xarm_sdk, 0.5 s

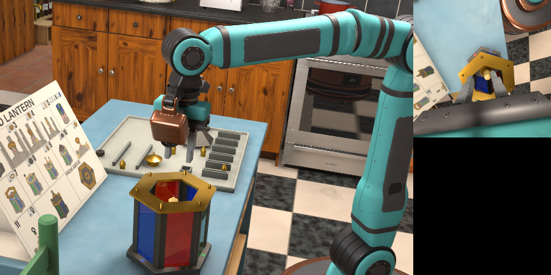R 606 83 235, 0 0 -100, -90 44 0, 37. Camera 789 1118 731, -21 -90 -39, -98 19 8
arm.set_servo_cartesian([605.6, 82.9, 235.2, 179.8, 0.2, -116.1])
arm.set_gripper_position(287)

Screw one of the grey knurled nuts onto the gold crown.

arm.set_servo_cartesian([565.4, -47.5, 210.5, 179.7, -0.1, -115.2])
